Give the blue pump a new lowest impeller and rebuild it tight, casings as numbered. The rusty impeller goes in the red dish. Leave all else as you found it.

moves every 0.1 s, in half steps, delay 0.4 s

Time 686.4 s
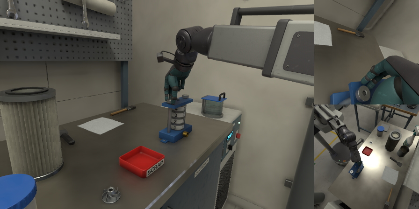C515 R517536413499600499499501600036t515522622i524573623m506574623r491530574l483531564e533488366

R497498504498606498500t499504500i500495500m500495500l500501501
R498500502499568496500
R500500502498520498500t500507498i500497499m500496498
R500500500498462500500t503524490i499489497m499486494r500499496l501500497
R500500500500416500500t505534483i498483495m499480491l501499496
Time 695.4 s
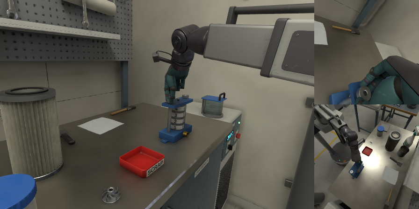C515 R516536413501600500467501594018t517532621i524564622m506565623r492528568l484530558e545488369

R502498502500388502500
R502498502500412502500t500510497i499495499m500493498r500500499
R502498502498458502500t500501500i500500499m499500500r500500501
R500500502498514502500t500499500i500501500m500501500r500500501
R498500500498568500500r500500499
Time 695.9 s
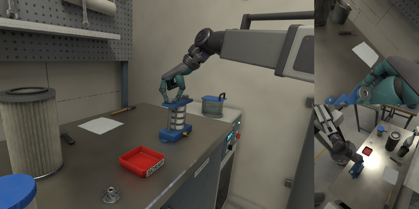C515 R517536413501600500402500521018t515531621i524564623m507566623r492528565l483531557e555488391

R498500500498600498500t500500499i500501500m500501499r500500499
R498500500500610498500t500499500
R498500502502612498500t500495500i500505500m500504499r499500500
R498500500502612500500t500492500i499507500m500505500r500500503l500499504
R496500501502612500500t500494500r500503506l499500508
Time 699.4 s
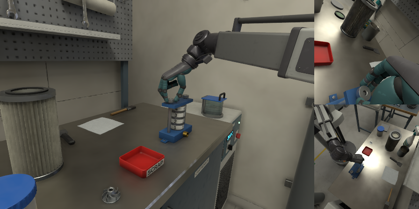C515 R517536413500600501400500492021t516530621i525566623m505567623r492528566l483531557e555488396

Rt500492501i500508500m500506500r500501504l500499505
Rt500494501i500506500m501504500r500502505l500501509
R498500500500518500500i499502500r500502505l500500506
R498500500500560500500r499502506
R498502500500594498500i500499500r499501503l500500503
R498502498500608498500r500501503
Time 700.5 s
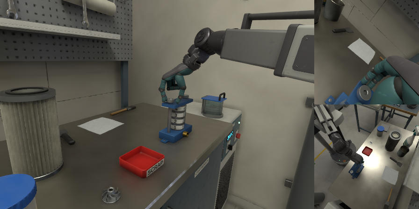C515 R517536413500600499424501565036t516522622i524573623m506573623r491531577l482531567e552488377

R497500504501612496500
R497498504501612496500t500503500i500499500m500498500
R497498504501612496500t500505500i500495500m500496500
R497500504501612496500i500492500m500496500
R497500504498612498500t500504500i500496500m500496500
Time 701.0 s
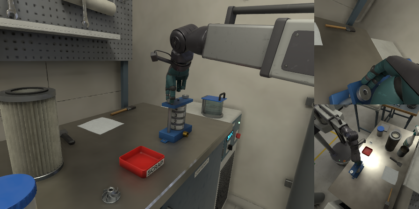C515 R516536413499600499516501599036t515522622i524573623m506573623r491531578l482532570e532488366

R499500504498596498500t500504500i500496500m500496500
R500498502498554498500t500504500i500497500m500496500
R500500502498502498500t500501499i499500500m499500500
R500500500498446500500t501509497i499497499m500496498r500500497l501500499
R500502500500406500500t502517494i499492498m500492497r500499496l501499496
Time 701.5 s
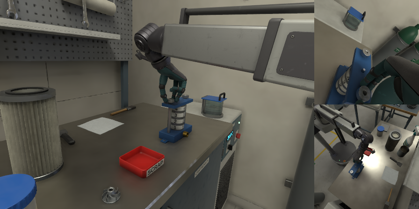C515 R516536414499600500591501541024t515528622i524567623m506568623r491531578l482532570e510488380

R502500498500390500500t502522491i499489497m500489496r500499496l502499496
R502500498500386500500r500499496l502499496
R502500498502386502500i498489497m499489496r500499496l502500496
R502500498502386502500t500521492r500499496l501499496
R502500500502388502500t500520492r500499496l501499496
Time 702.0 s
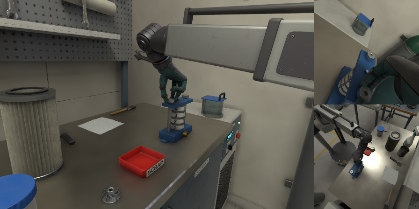C515 R516536413500600499560501580019t516531621i524565622m506566622r491531575l482532567e519488371

R504500501500388502500r500499496l501499496
R504500501499386504500t500520492r500499496
R504498503499386504500r500499496l500500498
R504498503501388504500r500500496l500501498
R502498502501388504500
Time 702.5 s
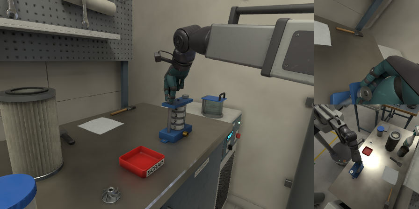C515 R516536413501600499462501592019t516532621i523565622m506566622r492529570l484530561e544488369

R502498502500386502500t500520492r500500496
R501498504500402502500t500512496i499494499m500493498r500500499
R501496504498448502500t500502500i500499500m500499500r500500501l500500501
R500498502498502502500t500499500i500501500m500501500
R498500502498558500500
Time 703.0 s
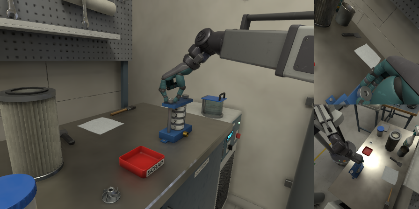C515 R517536413501600501401501515019t515532621i523565622m506566622r492529566l483531557e555488390

R498500500498596500500t500500499i500501499m500501499
R498500500500610500500t500499500i500501500
R498500500500612498500t500496500i500504500m500503500
R496500501500612498500t500493500i500506500m500505500r500500503l500499504
R496500501502612498500t500494500i500506500r500500505l500500504
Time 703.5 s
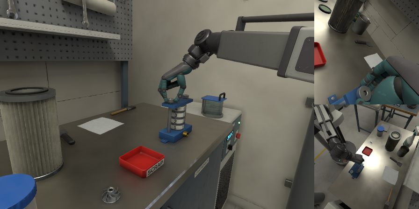C515 R517536413500600499405501530023t516530621i524567622m506569623r492529567l483531558e555488386

R496500501502612498500i500503500m501502500r500500505l499501509
R498500502502612498500i500500501r500501503
R497500504501612496500r500501504l500500503
R497500504501612496500t499502501m500499501r499503505l500501505
R497500504501612496500t499504501i500496500m500495501
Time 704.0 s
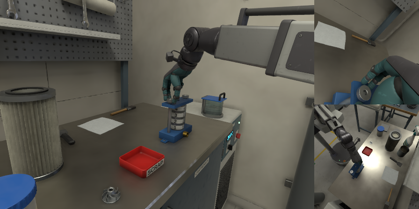C515 R517536413499600499476501597036t516523621i524574622m506573622r492528572l483531562e541488367

R497500504501612496500i500493499m500496500
R497498504498612498500t500505500i500492500m500494500l500501502
R499498504498594498500t500505500m500495500
R500500502498552498500t500503499i500499500m500498500
R500500500498518498500t501508497i499497499m500496498r500499497l501500499
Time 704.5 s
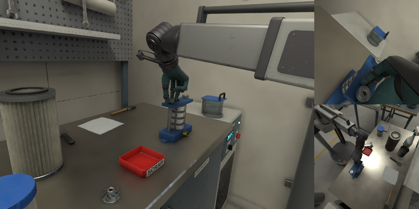C515 R516536413499600500570500571029t515526622i524570623m507570623r491532578l482532570e517488372

R500500500t502516494i499492498m499492496r500499496l501499496
Rt503521492i498488497m499489496l502499496
R500500500498482500500t503518493i498490497m499491496r500499496l502499496
R500500500498440500500t503517494i498490497m500491497r500499496l502500496
R500500500500404502500t502516495m500492498r500499496l501499496
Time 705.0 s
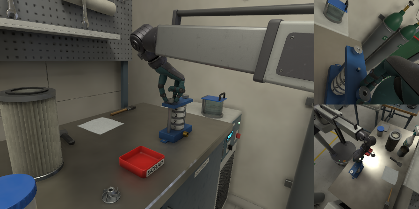C515 R516536414500600501594500534021t515530621i524566623m506566622r491531577l482532568e508488382

R500500500502390502500t501515495i499491498m501493498r500499496l501499496
R500500500502388502500t500514495r500499496l500499496
R500500500500388502500t500514496r500499496
R500500500502388502500t500513496m500494498r500499496
R500500500502388502500r500500496l500501498
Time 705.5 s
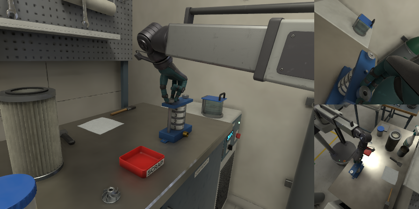C515 R516536413500600499559501581019t516531621i524565623m506565622r491530572l484530562e519488371

R500500498502388502500t500513496r500500496
R502500500499388504500i498492498r500500496
R502500500499388504500t500512496r500500496
R500500500499388504500
R502500500500388502500
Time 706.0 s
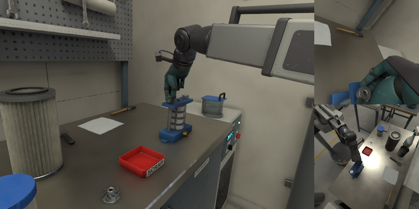C515 R517536413501600500461501592019t515531621i524565623m506566623r491529567l483531557e544488369

R502498502500388502500
R502498502499404504500t500507498i499495499m500495498r500500499
R500498502497448504500t500501500i500499500m500499500r500500499l500500501
R500498500498502500500t500499500i500501500m500501500r500500501l500500501
R498500500498558498500r499500500l501500500
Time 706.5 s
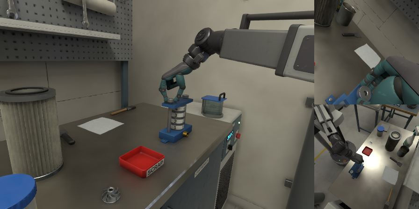C515 R517536413501600501401501514020t515531621i524565623m506566623r492529565l483531556e555488390

R498500500498596500500t500499500i500501500m500501500r500500499l501500500
R498500500500610500500m500501500r500500499
R498500500500612500500t500496500i500504500m500504500
R496502499500612498500t500494500i500506500m500506500r500500503l499500504
R496502501500614498500t500494500i500506500r500501507l499500505
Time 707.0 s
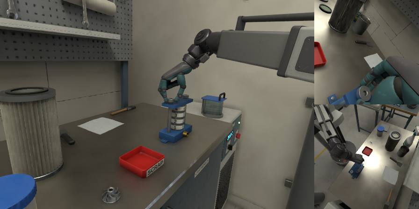C515 R517536413500600500404501529024t514529622i524567623m506568623r491529566l483531556e555488387

R495500503502614498500i500503500m500502500r500501505l499501510
R497498504502612498500i499500500r500502508l500501507
R497498504503612496500i500499500r500501503l500501505
R497500504501612496500t501503500i500497500m500497500r499501505l500501506
R497500504500612498500t501505500i500495500m500494500
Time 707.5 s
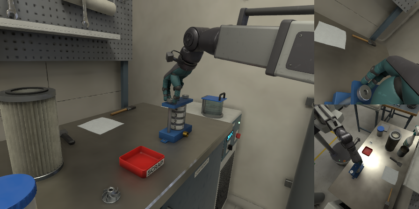C515 R517536413500600498476501597036t514523622i524574623m506574623r492529571l482531562e541488368

R497500504500614498500i500495500
R497498504501614496500t500504500i500495500m501494500
R499498504499596496500t500503500i500495500m501495500
R499500504498554498500t500503500
R500500502498502498500t500501500i500499500m500498499
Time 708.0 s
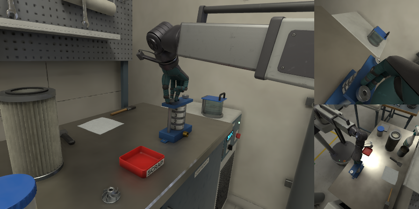C515 R516536413498600500570501571027t515527622i524569623m506569623r491531578l482532570e517488373

R500500500498446500500t501507498i499497499m499495498r501500497l501500499
R498502500500406500500t501512496i499494499m499493497r501499496l502499496
R500500498500390500500t500513495i499493498m499492497
R500500498500386502500t499514496i499492498m500491497r500499496l502499496
R502500498502386502500t499513496r500499496l501499496
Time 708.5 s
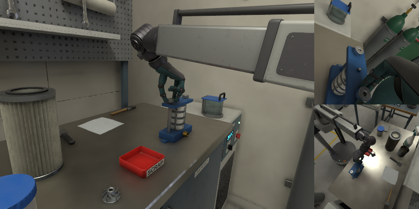C515 R516536414500600500586500550022t516529622i524565623m506566623r491531578l482532570e511487378

R502500498502388502500r500499496l501499496
R502500498502388502500r500499496l501499496
R502500498500388502500t498512496r500499496
R502500500499386504500r500499496l500500498
R502500500499386504500r500499496l500501498
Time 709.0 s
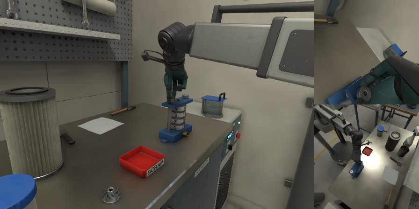C515 R516536413501600499502501600019t517531621i523565623m506565623r492530572l484530563e534488366

R502498500499388504500
R502498500499388504500r500500496l500501499
R502498502499386504500
R502498502500404502500t500507498i500496499m500494498r500500499
R502498502500448502500t500501500i500499500m500499500r500500501
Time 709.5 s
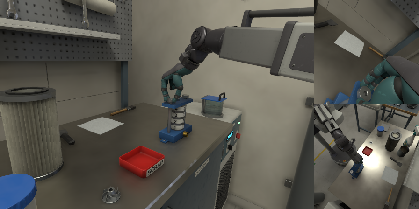C515 R517536413501600500415501553019t515531621i523564623m506566623r492528567l484530558e553488380

Rt500499500i500501500m500501500
Rm500501500r500500501
R500500502498500500500t500499500i500501500m500501500
Ri500501500m500501500
Rt500496500i500504500m500504500
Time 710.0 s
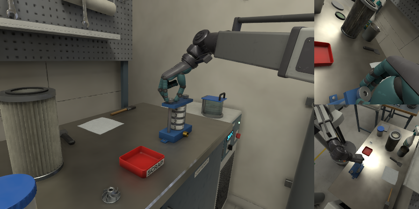C515 R517536413500600501400500492022t516529622i524565623m506567624r492528567l483531558e555488396

Rt499494500i500506500m500506499r500500503l500500506
Rr499501506l499500505
Rm500502499l499501509
R500500500500508500500
R500500500500546500500t500499500r500501503
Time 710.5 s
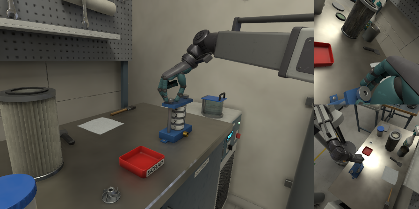C515 R517536413500600500400500492030t515526622i524570623m506571623r492528568l483531559e555488397

R498500500498586498500r500501503
R496500497500608498500r500501502l500501502
R496500499500612498500r500501502l500501502
R498500500502612500500l500501502
R498502502502612498500
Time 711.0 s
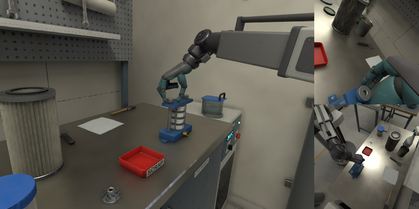C515 R517536413500600499403501524035t515522622i524572623m506573622r492530576l482532567e555488388

R496500501502612498500
R495500503502612498500l500500501
R498500502502612498500
R497500504501612496500t500501500i500499500m500499500l500500501
R497500504501612496500t500505500i500495500m500496500
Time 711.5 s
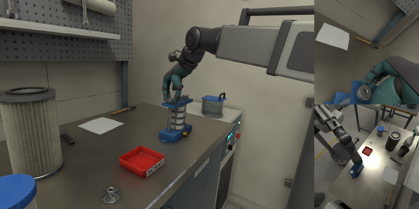C515 R517536413500600499470501595036t515522622i524572623m506573622r492531578l482533569e543488368

R497500504501612496500m500495500
R498498502500612498500i500495500
R497498504498606498500t500504500i500495500m500496500
R497500504498568498500m500496500
R500500502498520498500t500504500i499500500
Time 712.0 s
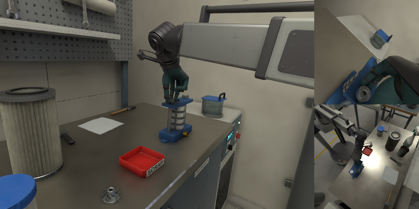C515 R516536413499600500566501575028t515526622i524569623m506570622r492531578l482532570e518488372

R500500498498460500500t501503499i499497499m500499499r500500499
R500502498498414500500t501509497i499494498m500497498r500499496l501499497
R500500498500392500500t501513495i499490498m500494498
R500500500502388500500t500512496r500499496l502499496
R500500500502386502500r500499496l502500496
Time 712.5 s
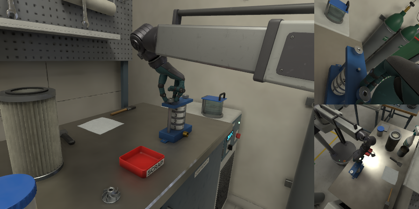C515 R516536414499600500589501546023t515529622i523567623m506567623r492531578l482532570e510487379

R500500500500386502500r500499496l502500496
R500500500500386502500r500499496l501499496
R500500498502386502500r500499496l500499496
R502500498501386504500
R502500500499388504500m500494498r500499496l500500497
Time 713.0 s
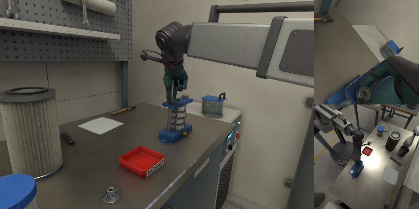C515 R516536413501600499508501600020t516531621i524565623m506566622r492529573l484531564e533488366

R502500500500388502500r500499496
R500498500500386502500
R500498500499386504500r500500497l501501498
R502498502499394504500t500508497i499493498m500495498l500500499
R502498502500434502500t500503499i500498499m500498499r500501500l500500501
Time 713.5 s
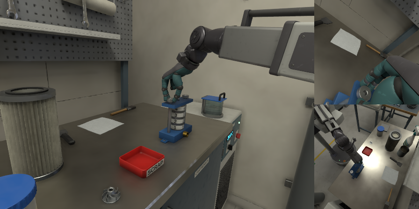C515 R517536413501600500419501558020t515531621i524566623m506566622r492528568l483530559e553488378

R500498500498484502500t501500500i500501500m500501500r500500501
R500498500498542500500i500501500
R498500500498588498500t500499500i500501500m500501500
R498500498498608500500i500501500m500501500
R496500499500612500500t500497500i499503500m500503500
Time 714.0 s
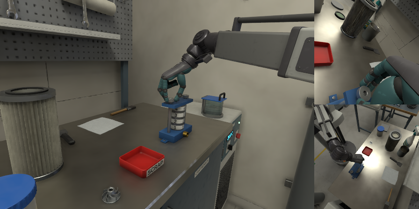C515 R517536413500600500400500493022t515530621i524566623m506567622r492528566l483531558e555488396

R498500502502612498500t500494500i499506500m500506500r500500503l500500503
R498500502502612498500m500506500r499501506l500499505
R498500502502612498500i500503500m500503500l499501508
R495500503502610498500t500498500m500499500
R495500503502610498500r500501503l500501504
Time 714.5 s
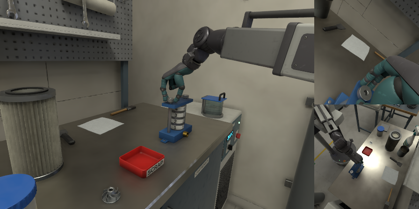C515 R517536413500600499433501575029t515527621i524570623m506571623r492528568l483531559e550488374

R497498504503612496500t500501501i500499500m500499500r500502505l500502506
R497498504501612496500t501504501i500495500m500496500r500502504
R497498504500612498500m500495500
R497498504500612498500t500505500i500495500l500500501
R497498504501604496500t500505500i500495500m500495500
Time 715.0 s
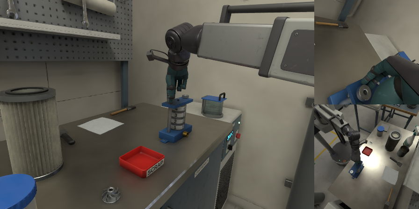C515 R517536413499600499528501596035t514523622i524573623m506573623r492530576l482531567e529488367

R497498504501566496500t500502500i500497500m500498500
Rt501505498m500498499r500500498
Rt501510496i499495499m500495498r500499496l501499497
R500500502t502514495i499493498m500493497l502499496
Rt501511496i499494498m500495498r500499496
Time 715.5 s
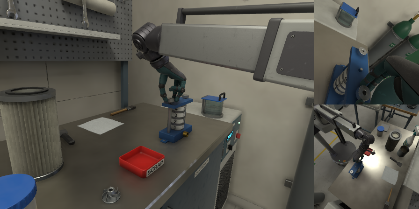C515 R516535413500600501592500539023t515529622i524566623m506567623r491531579l482532570e509487381

Rt501511497i499494499m500494499r500499496l502500496
Rr500499496l501499496
R502498502m500494498r500499496l501499496
Rr500499496l501499496
Rt501512496r500499496l501500497
Rr500499496l501500497
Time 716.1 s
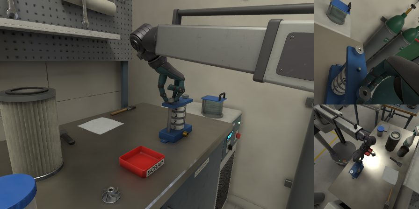C515 R516535413500600500593500538020t515530621i524565623m506566623r492530573l483531564e508487381

Rt501513496r500499496
R500500502500476500500
R500500502500434502500t501512496r500500496l500501499
R500500500500402502500
R502500500500392500500
R502500500500390500500
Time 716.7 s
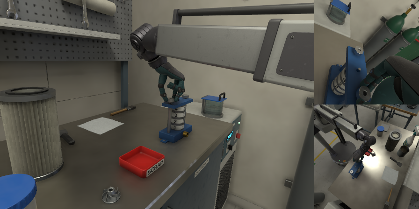C515 R516535414500600500590500544020t515530622i523565623m506566622r492528567l484530558e509487380

R502500500502390502500
R500500500501390504500
R502502500500390502500t501511497r500501498
R502500500500390502500
R502500500499388504500
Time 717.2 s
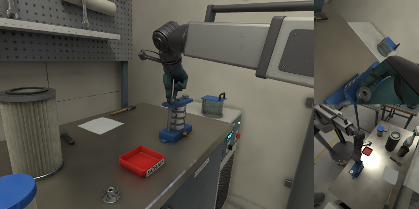C515 R516535413501600499515501599020t515530622i524565623m506566622r492528565l483531557e531487367

R502500502499388504500
R502500502499390504500
R502500502499390504500
R502498502498388502500
R502496502498412502500
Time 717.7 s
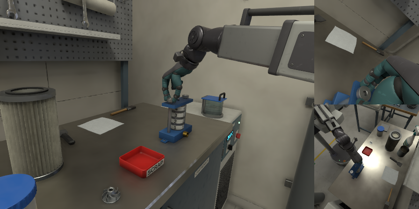C515 R517535413501600500424501565020t515531622i524565623m506566622r492529565l483531557e552488376

R500496502498456502500
R500494500
R500490500
R500484502
R500480502
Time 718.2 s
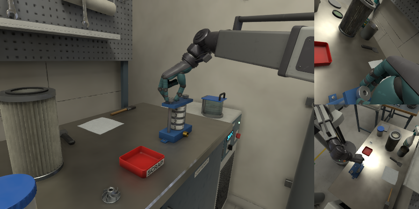C515 R517535413500600501400500491020t515531622i524565623m506566622r492529564l483531557e554487396

R500482500
hold
hold
hold
hold
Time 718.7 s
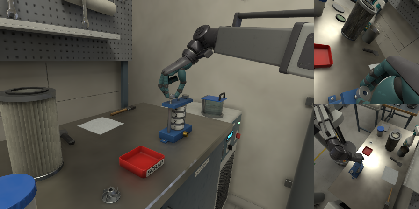C515 R517531413500600500400500491020t515531622i524565623m506566622r492529564l483531557e554484397

hold
R498500500
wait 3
R492494511500514500500t500510497
R485490523500528500500
R479492532500542500500
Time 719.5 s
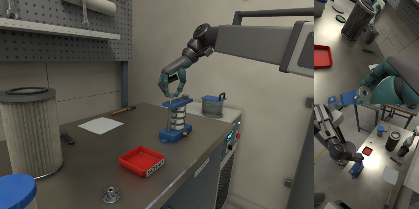C515 R517531413500600500400500491020t515531622i524565623m506566622r492529564l483531557e554484397

R474498535500550500500
R472504537500554500500
R472510537500554500500
R474522535502556500500
R477532530502556500500
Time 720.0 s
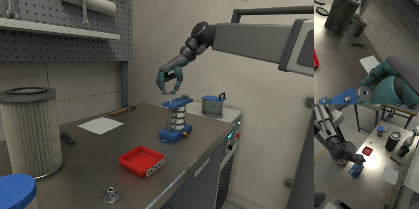C515 R513529419500600500402500519020t515531622i524565623m506566622r492529564l483531557e551482396

R483532523502554500500
R488530516500554498500
R491530512500556498500
R491532512502556500500
R491536512502554500500
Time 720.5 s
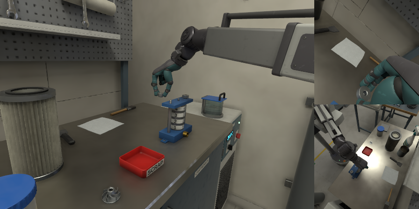C515 R507535428500600499423500564020t515531622i524565623m506566622r492529564l483531557e543487391

R492538511500554498500
R492542511500556498500
R494544511500556498500
R494544511500556498500
R492546509500554498500t502510497
